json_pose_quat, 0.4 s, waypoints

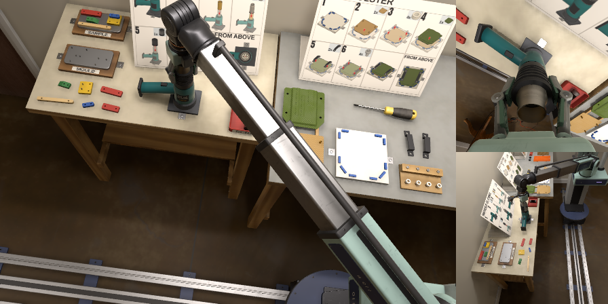R 703 -609 957, 1 -1 -100, -82 -57 0, 58. Base. Camera 566 11 1860, -2 -40 -92, -99 -12 7
{"arm": {"position": [0.703, -0.609, 0.957], "rotation": [0.000, 0.887, -0.462, 0.006], "gripper": 0.058}, "base": [0.000, 0.000, 0.000]}

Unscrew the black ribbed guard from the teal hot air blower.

{"arm": {"position": [0.704, -0.609, 0.955], "rotation": [0.001, 0.764, -0.645, 0.005], "gripper": 0.070}}
